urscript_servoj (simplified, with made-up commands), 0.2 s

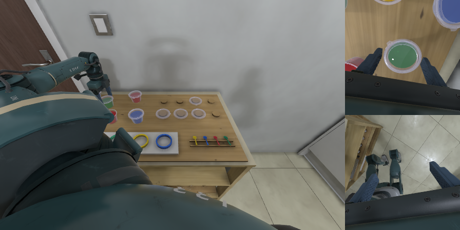R joints 156 63 -113 121 -47 107 -122, 281 -265 337, 0 0 -100, 0 -100 0, 110. L joints 102 106 -104 71 -93 88 -85, 222 718 63, -1 1 -100, 78 63 -1, 83. Torso joints 349. Base. Head 45 43. Camera 88 59 462, 52 52 -68, 71 -71 0
right: servoj([2.7251, 1.1057, -1.9776, 2.1087, -0.8155, 1.8720, -2.1258])
right: rq_move(0)
left: servoj([1.7841, 1.8443, -1.8072, 1.2436, -1.6302, 1.5311, -1.4870])
left: rq_move(63)
set_torso([0.349])
set_base([0.000, 0.000, 0.0000])
set_head([0.7862, 0.7515])

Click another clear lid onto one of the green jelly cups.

left: servoj([1.7823, 1.8465, -1.7751, 1.2481, -1.6395, 1.5589, -1.4863])
set_base([0.000, 0.000, 0.0001])
